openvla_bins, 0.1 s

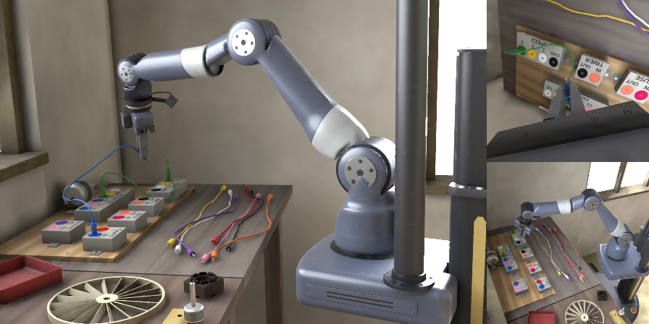R -263 -29 1612, 0 89 46, 38 43 -82, 11. Base. Camera 458, -4 -98 -20

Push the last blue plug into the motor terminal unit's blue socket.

118 129 121 124 133 139 0 128 128 128
